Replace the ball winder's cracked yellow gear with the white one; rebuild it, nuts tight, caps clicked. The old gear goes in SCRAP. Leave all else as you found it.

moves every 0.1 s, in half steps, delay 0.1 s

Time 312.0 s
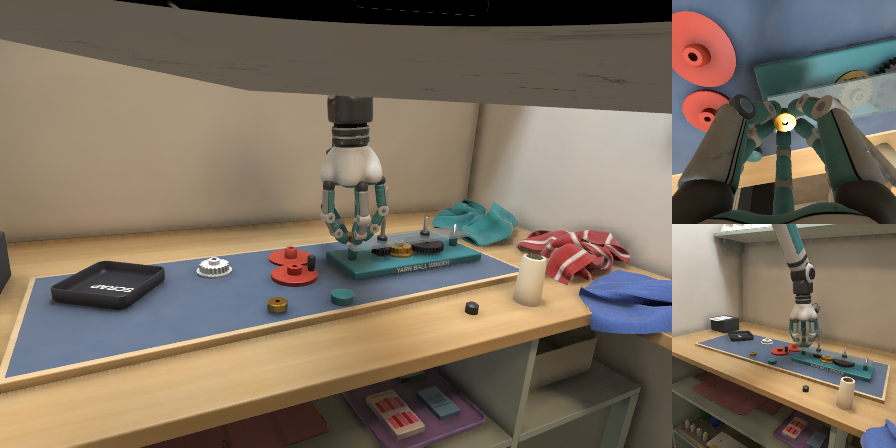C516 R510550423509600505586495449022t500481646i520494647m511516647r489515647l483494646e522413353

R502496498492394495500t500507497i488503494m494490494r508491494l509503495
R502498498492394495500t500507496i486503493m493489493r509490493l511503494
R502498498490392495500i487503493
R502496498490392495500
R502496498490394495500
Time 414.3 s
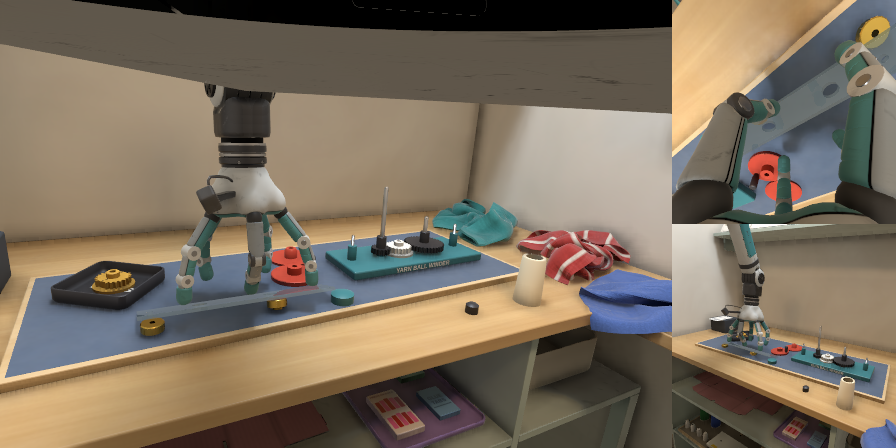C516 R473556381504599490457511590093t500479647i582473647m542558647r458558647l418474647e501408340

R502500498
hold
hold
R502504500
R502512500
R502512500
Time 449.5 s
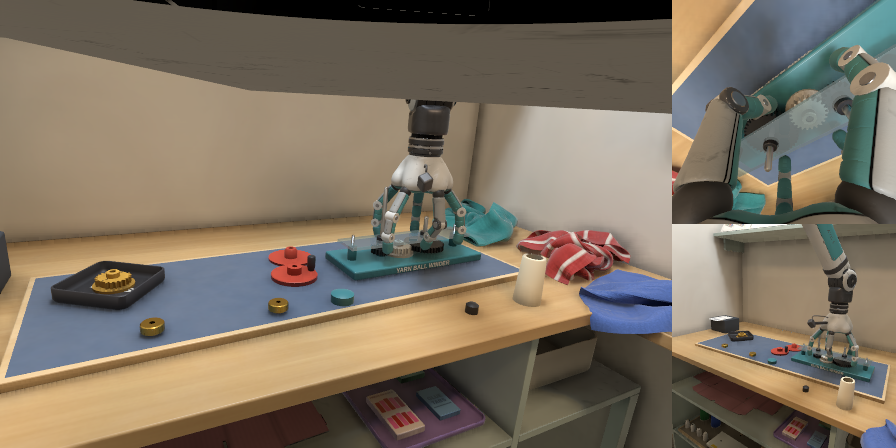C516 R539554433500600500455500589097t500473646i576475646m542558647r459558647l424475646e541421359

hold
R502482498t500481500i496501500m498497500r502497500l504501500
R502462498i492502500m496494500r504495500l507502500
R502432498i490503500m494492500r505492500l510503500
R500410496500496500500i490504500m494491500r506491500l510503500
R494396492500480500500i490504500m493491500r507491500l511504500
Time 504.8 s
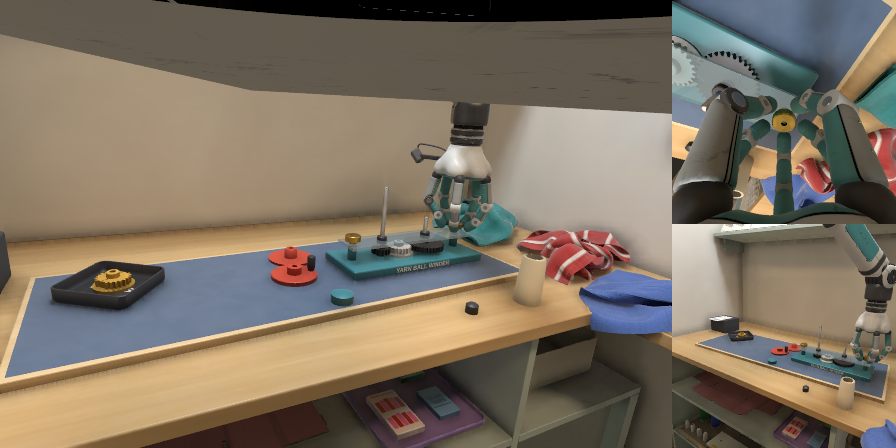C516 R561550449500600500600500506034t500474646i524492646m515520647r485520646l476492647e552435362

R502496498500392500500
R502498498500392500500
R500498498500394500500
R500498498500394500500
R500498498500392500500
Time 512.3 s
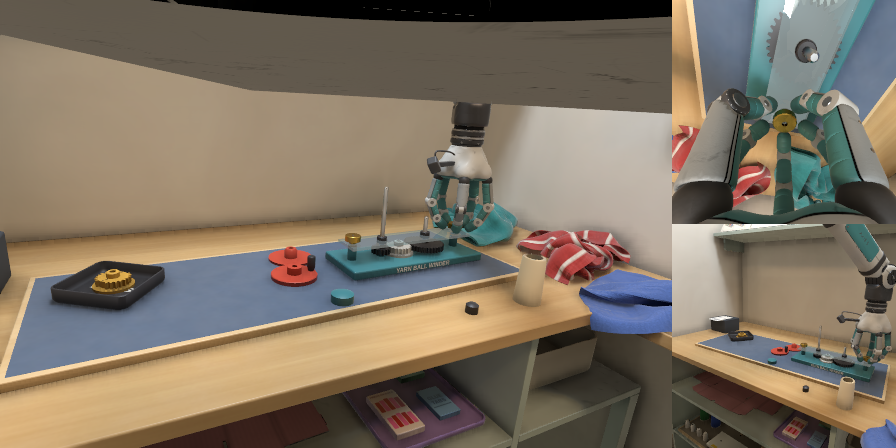C516 R561550449500600500511500599035t500475647i524492646m515520646r485521647l476492646e552435362

R500498498500392500500
R502498498500394500500
R502498498500394500500
R500496498500392500500
R500498498502392500500
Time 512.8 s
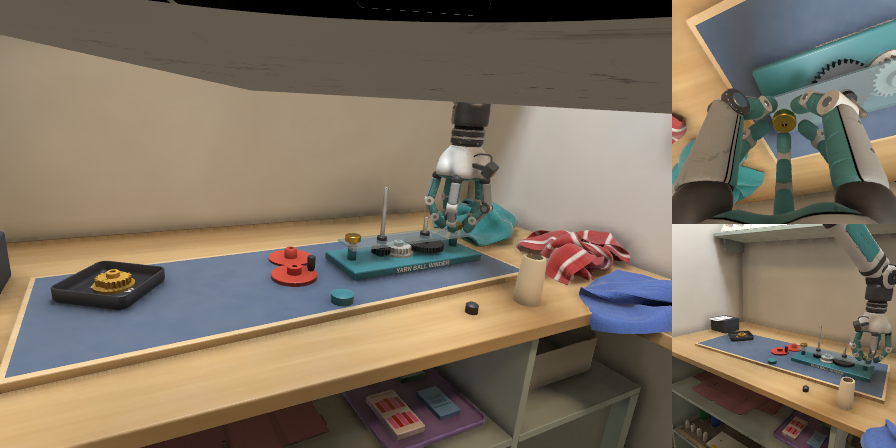C516 R561550449500600500423500564035t500475647i524492646m515520646r485521647l476492646e552436362

R500498498502392500500
R502498496500394500500
R502496498500394500500
R502498498500392500500
R500498498502394500500
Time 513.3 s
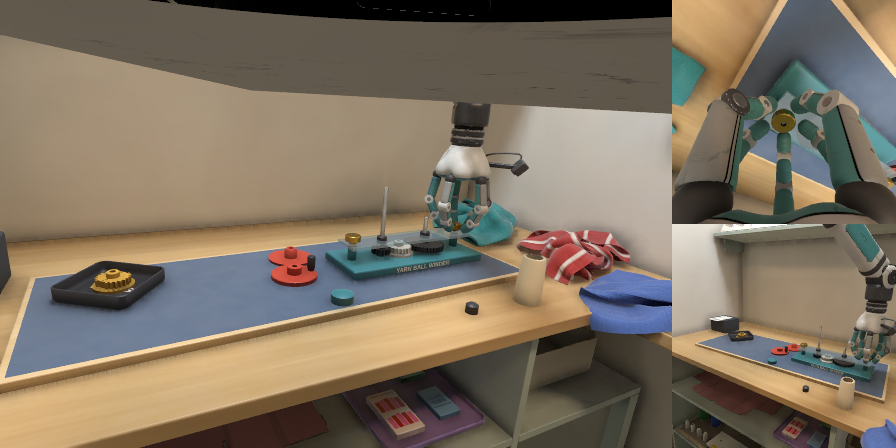C516 R561550449500600500405500470035t500475647i524492646m515520646r485521647l476492646e552435362

R500498498502424500500
hold
R502498496500494500500
hold
R500498498500500500500t500501500r501499500
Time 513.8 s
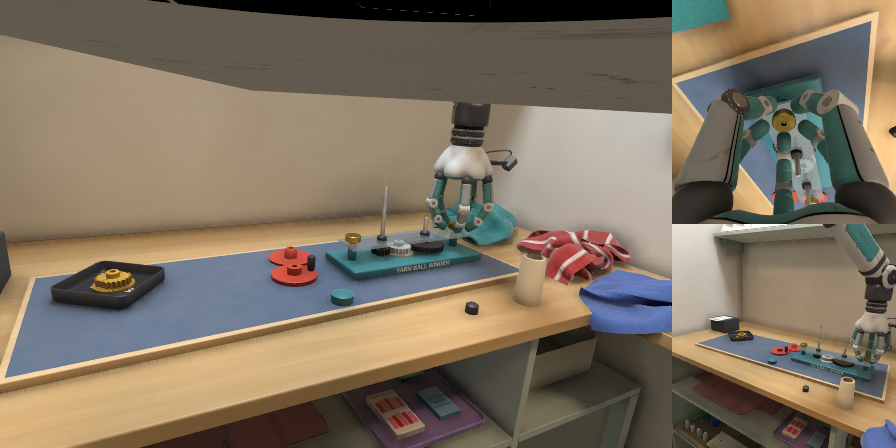C516 R561550449500600500434500425035t500475647i524492646m515520646r485521647l476492646e552435362

R500498498500502500500t500505500i497501501m498497501r503496500l503501501
R500498498500504500500t500508500i493502501m496494501r505493500l506502501
R502498498500534500500t500510500i490503500m494492500r506491500l509503500
R502498498500576500500t500500499i494502499m496495499r504495499l506502499
R500498498500600500500t500499499i498501499m499499499r501499499l506502499
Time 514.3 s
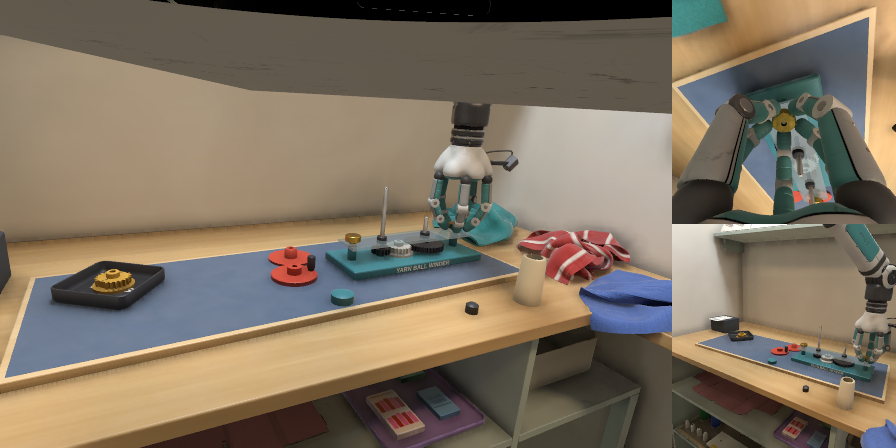C516 R561550449500600500426500432023t500481648i519494648m512516648r489516648l481494647e552435362

R500498498500606500500t500506497i495502497m496495497r505492496l505501497
R502498498500608500500t500511496i489505494m493491494r507488493l510503494
R502498498500608500500t500514494i484506491m490486491r510484490l515505491
R500498498500608500500
R500498498500608500500
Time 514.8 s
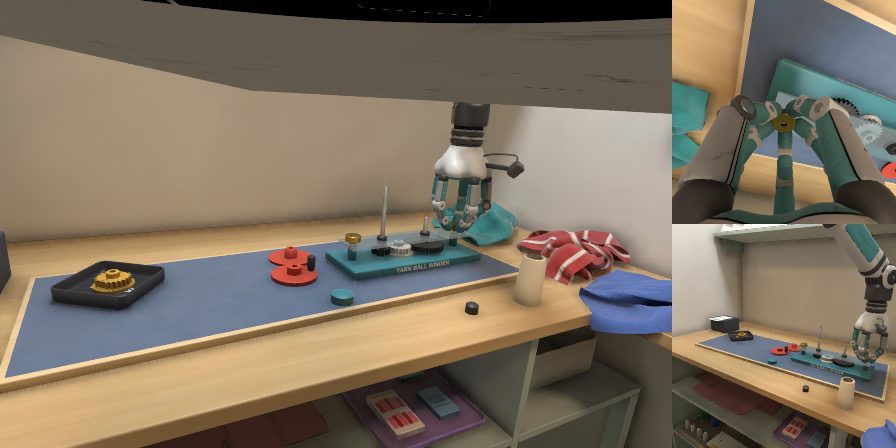C516 R561551449500600500402500522021t500482647i517494647m511515647r490516648l483495647e552435362

R500498498500608500500i485507492
R502498498500608500500
R502498498500608500500
R502498498500606500500
R502498498500606500500
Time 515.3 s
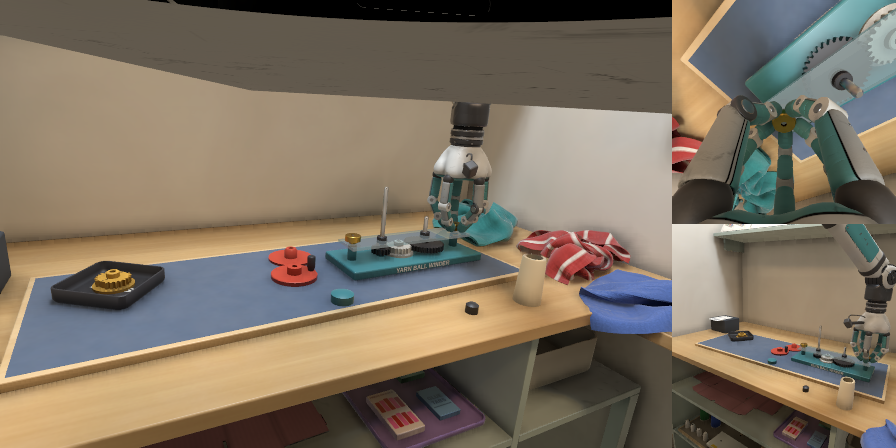C516 R561551449500600500465500594020t500482647i517493647m510515647r490516648l483495646e552436362

R502498498502608500500
R502498498502608500500
R502498498500608500500
R502498498500608502500i486508492r508483491l514503493
R502498498500608500500
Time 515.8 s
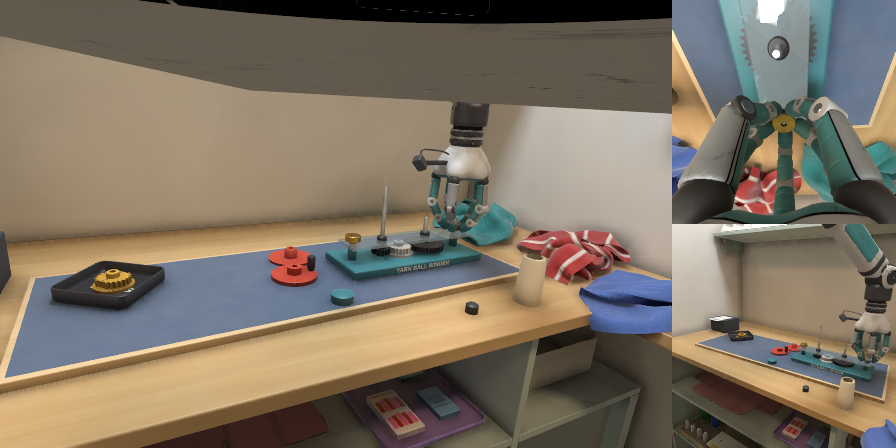C516 R561551449500600500559500581020t500482647i517493647m510515647r490516648l483495646e552436362

R502498498500608500500
R502498496500606500500
R502498496502606500500
R502498496500608500500
R502498496500608500500
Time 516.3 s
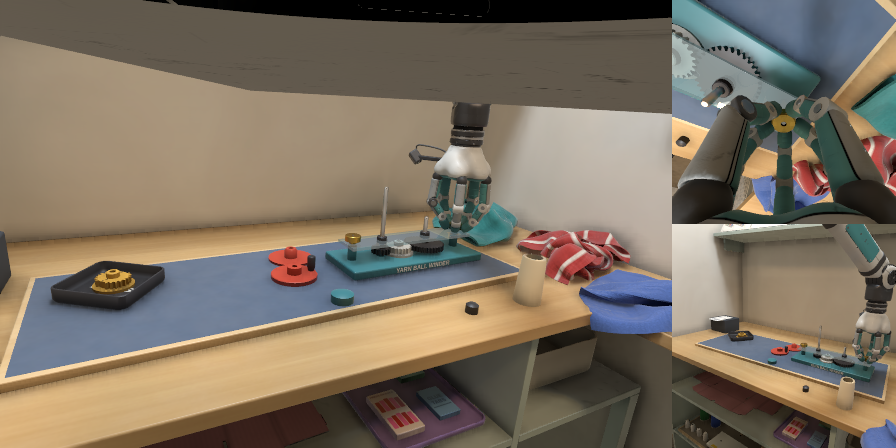C516 R561551449500600500600500495020t500482647i517494647m510515647r490516648l483495647e552435362

R502498496500608500500
R500498496500608500500
R500498496500608500500
R500498496500608500500
R500498496500588500500
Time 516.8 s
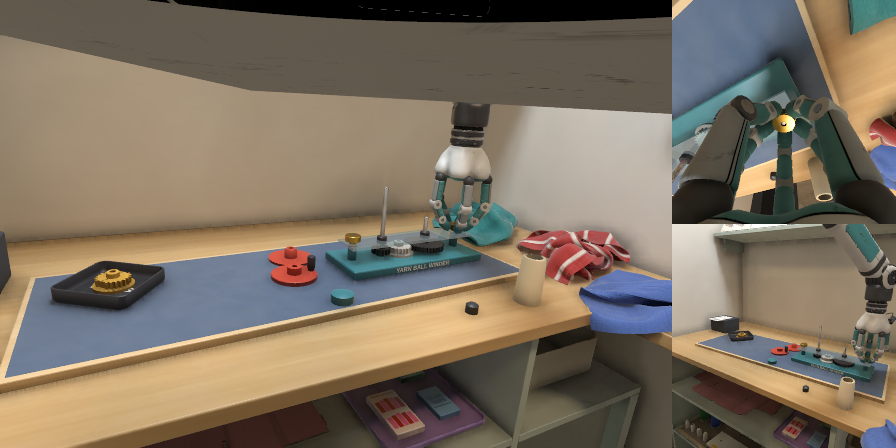C516 R561551449500600500550500413020t500482647i517494647m510515647r490516648l483494647e552435362

R500498498500546500500
hold
hold
hold
hold
R500498496
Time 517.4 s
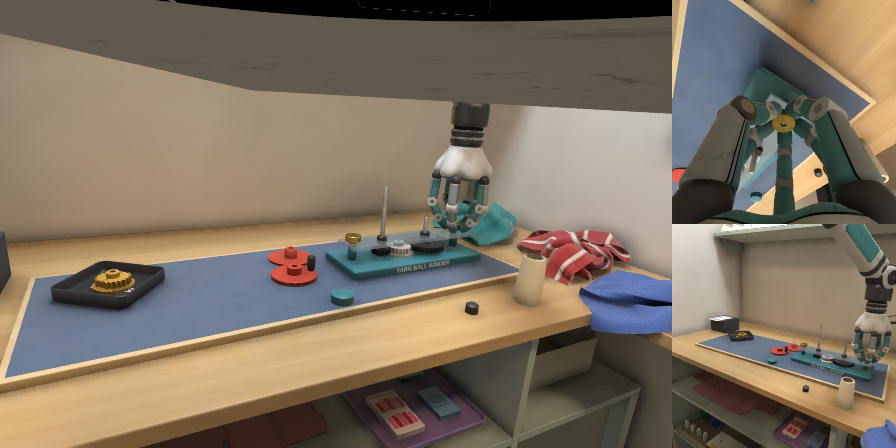C516 R561551449500600500512500401020t500482647i517494647m510515647r490516648l483494647e552436362

R498498496m491488493r509484490l513505493
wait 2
R498498496500498500500t500507497i492505496m495493496r505491495l507502497
R498498496500496500500t500501500i499500500m500499500r501499500l501500500
R498498496500496500500t500499500i501500500m501500500r500501500l499500500
R498498496500488500500m500500499
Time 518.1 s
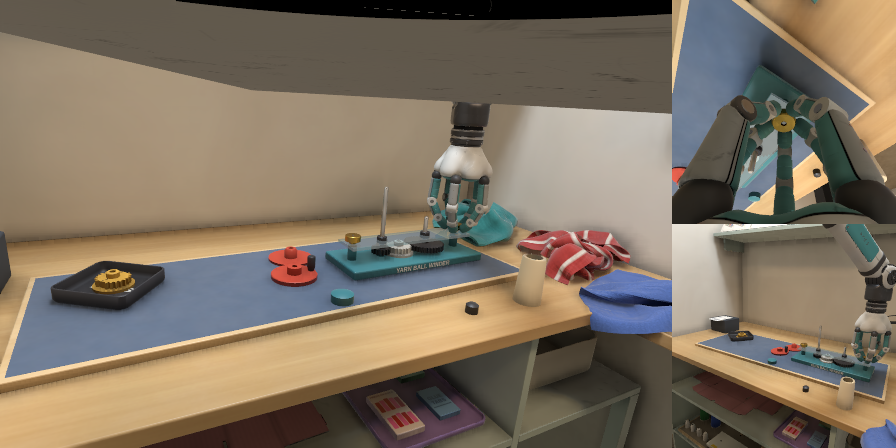C516 R561550449500600500513500401023t500481648i518493648m511516648r489517649l482494647e552435362

R500500496500452500500t500500499i500500499m500501499r499500499l499500499
R500500498500416500500t500500499i500500499m500501499r499501499
R500498498500398500500t500496499i503499499m503503499r497504500l496499500
R500496498500394500500t500494499i506498499m505504499r496505500l494498500
R500496498500392500500t500496500i506498499r497503500l496498500
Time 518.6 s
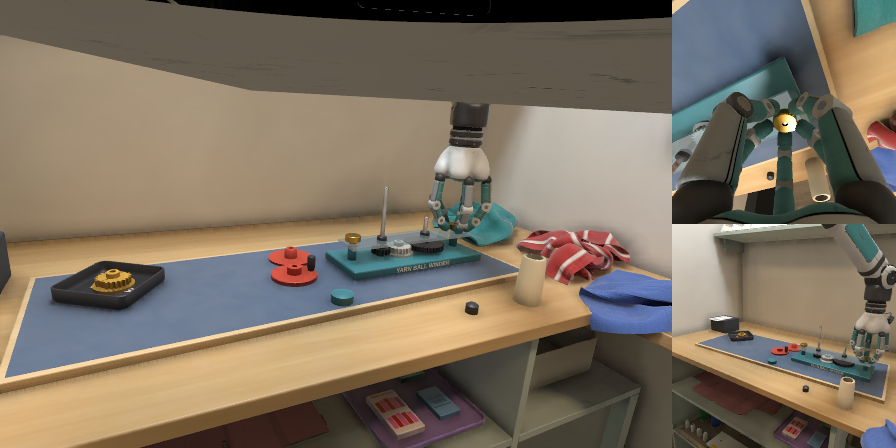C516 R561551449500600500569500427029t500477647i521493647m512518647r488519648l479494647e552435362

R502498498500392500500i503499499m502502500r498501499l498499500
R502498498500394500500i500501500
R502498498500394500500i499501500m499499500
R502498498500392500500
R500498498500392500500i499500500
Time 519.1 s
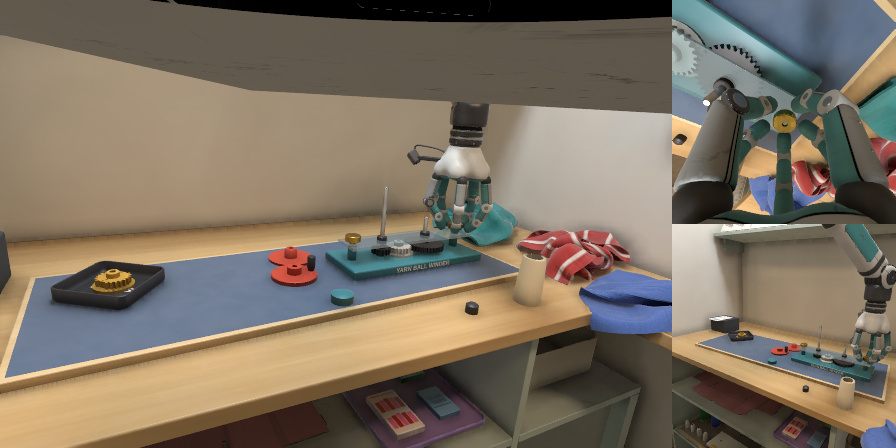C516 R561551449500600500598500518035t500475647i524492646m515521646r485521647l476492647e552435362

R500498498500394500500
R500498498500394500500
R502498498500394500500
R502498498500392500500r500499500
R502498498500392500500
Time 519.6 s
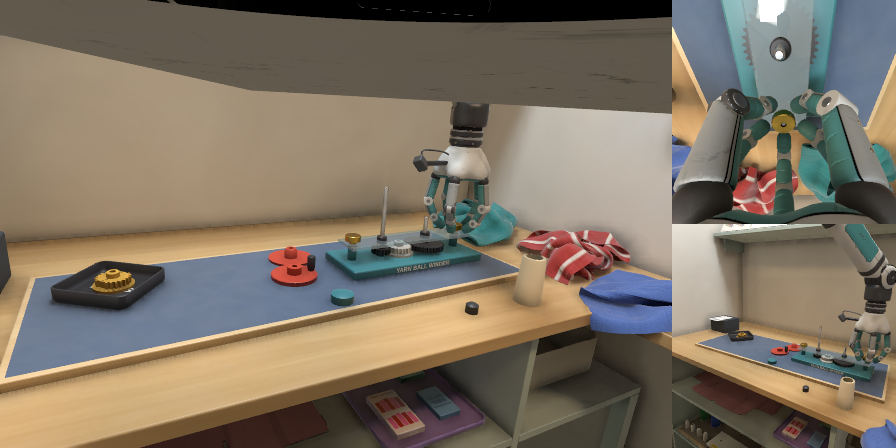C516 R561551449500600500539500592034t500475647i524492646m514520646r485521647l476492647e552435362

R500498496500394500500
R500498496500394500500
R500496498500394500500
R502496498500392500500
R502498498500392500500
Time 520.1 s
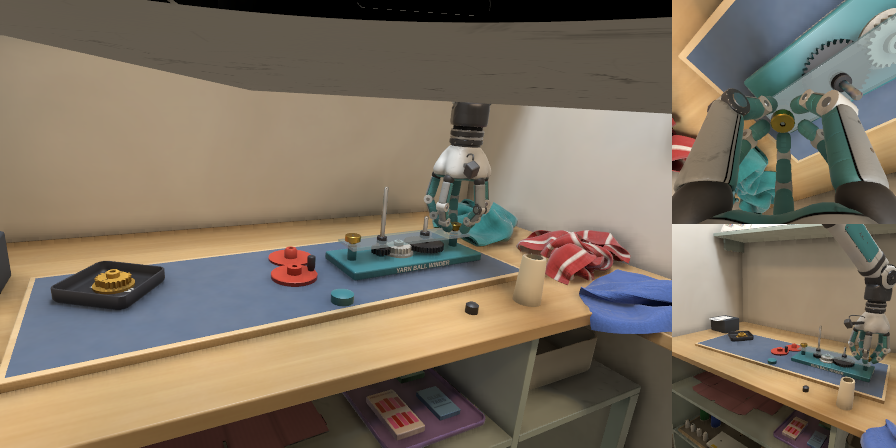C516 R561551449500600500445500583034t500475647i524492646m514520646r485520647l476492647e552435362

R502498498500394500500
R500498498500394500500
R500498498500394500500
R500498498502392500500
R502498498502392500500
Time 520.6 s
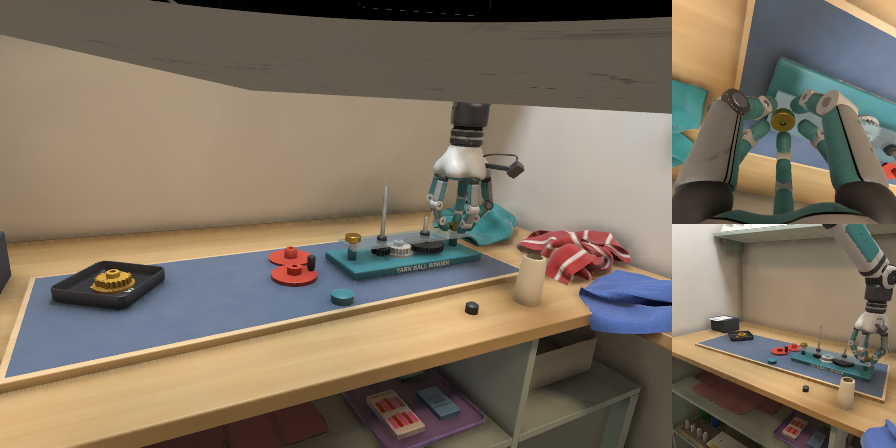C516 R561551449500600500400500500034t500475647i524492646m514520646r485520647l476492647e552436362

R502498496500394500500
R502498496500396498500
R500498498500424500500
R500498498500466500500
hold
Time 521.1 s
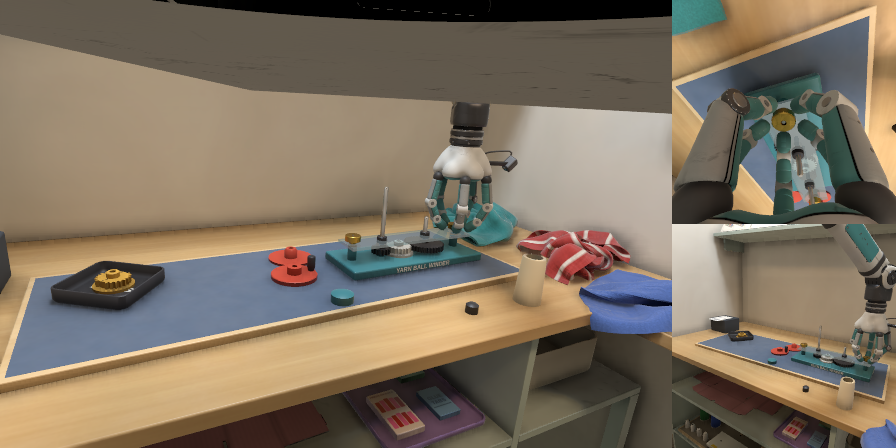C516 R561551449500600500433500426034t500475647i524492646m514520646r485520647l476492647e552436362

hold
Rt500501500r501500500l501500500
R502496500500512500500t500505500i496501500m498497500r503497500l504501500
R502496500500548500500t500508500i493502500m496494500r505494500l507502500
R500498498502586500500t500510500i490503500m494492500r506491500l510503500
R500498498502604500500t500506500i495502500m497496500r503495500l505502500
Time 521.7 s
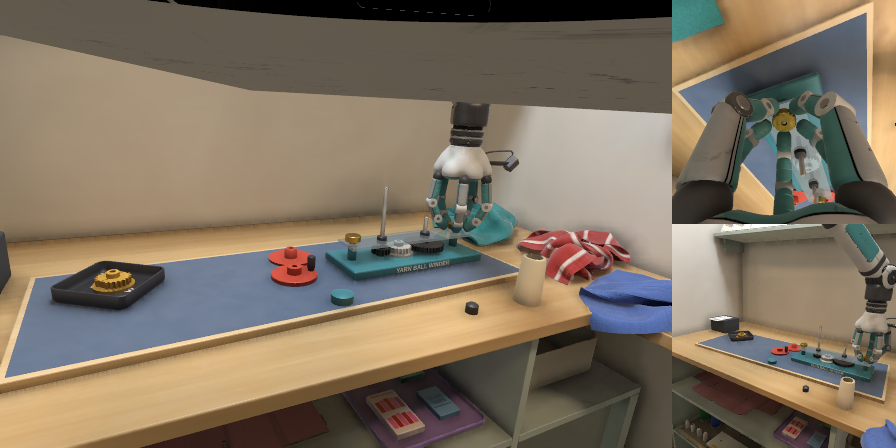C516 R561550449500600500423500436027t500479647i521493647m513518647r487518647l479493647e552436362

R500498498500606500500t500503499i498501499m498498499r501498499l503501499
R500500498500606502500t500506496i492503495m495494495r505494495l508502495
R500500496500608502500t500510494i487504492m491490492r508489492l513504492
R500498496500608500500t500512493i485505491m490488491r509488491l514505491
R500498498500608500500t500511494i486504492m490489492r508488492
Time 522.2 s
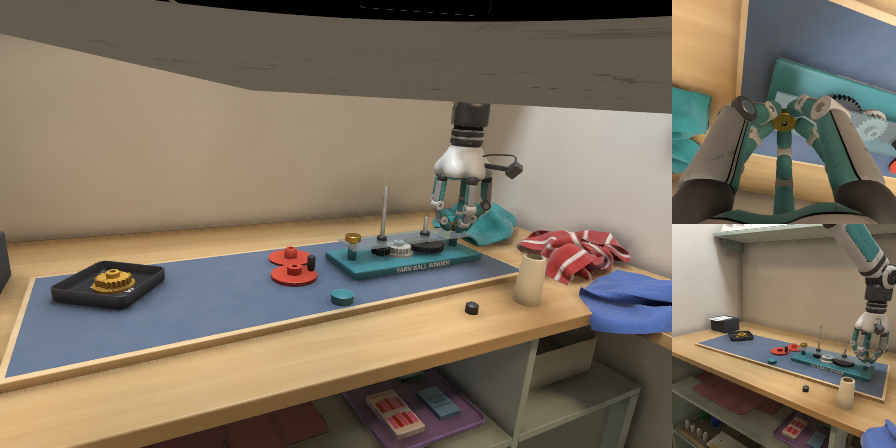C516 R561551449500600500404500528021t500482647i518494647m512515646r490515647l482494647e552435362

R500496498500608500500i487504493
R500496498500608500500
R500496498500608500500
R500496498500608502500
R500496498500606502500
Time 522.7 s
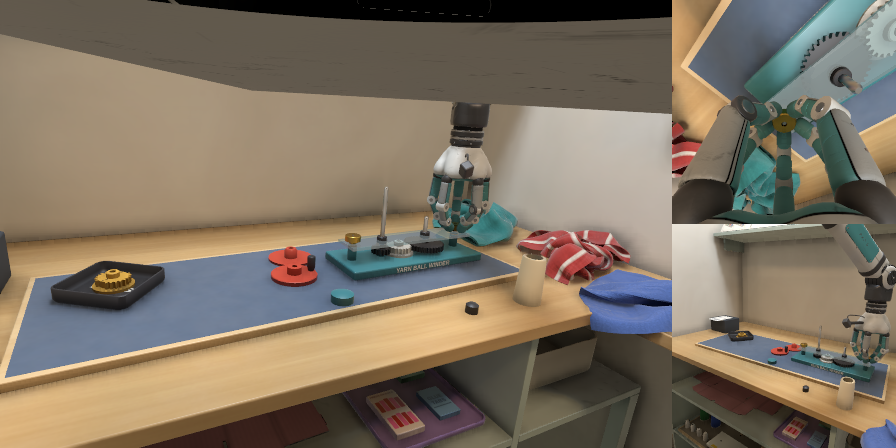C516 R561551449500600500471500596020t500482647i518495646m512515646r490515647l483494646e552436362

R500496498500606500500
R500496498500608500500
R500496498502608500500
R500496498500608500500
R500496498500608500500
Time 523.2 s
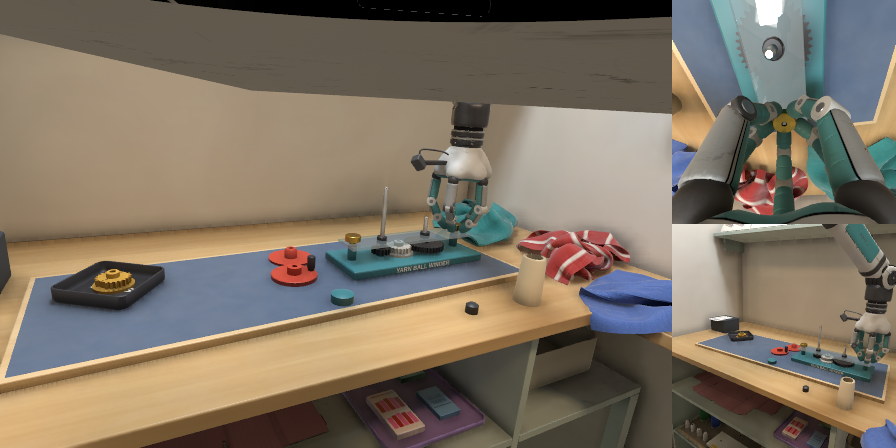C516 R561551449500600500564500577020t500482647i518495646m512515646r489515647l483494646e552435362

R500496498500608500500
R500496498500608500500
R500496498500608500500
R500496498502606500500i487503493m490490493
R500496498502606500500
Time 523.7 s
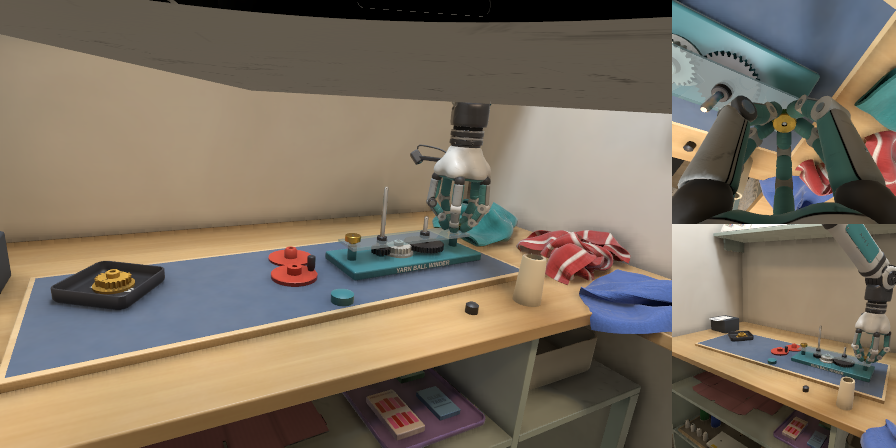C516 R561551449500600500599500487020t500483647i518495646m512515646r489515647l483494646e552436362

R500496498500608500500
R502496498500608500500
R502496498500608500500
R500496498500606500500
R500496498500576500500
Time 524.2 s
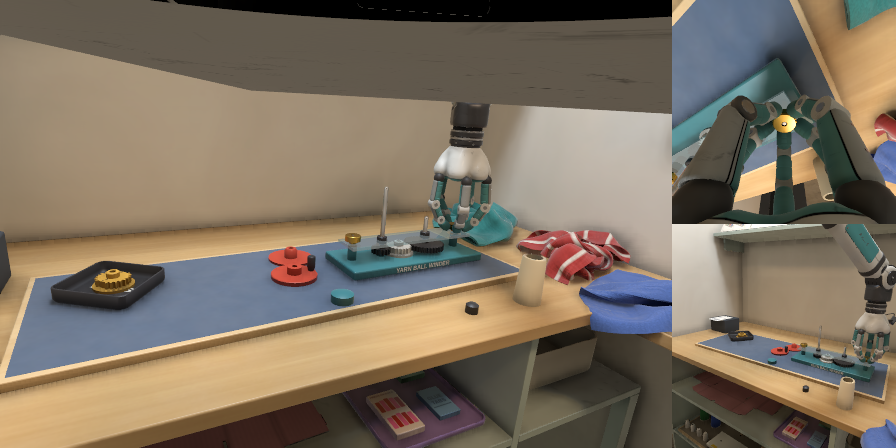C516 R561551449500600500544500410020t500483647i518495646m512515646r489515647l483494646e552436362

R500496498500534500500
hold
hold
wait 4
R502494498
Ri486502493m489490492r509489492l513505493
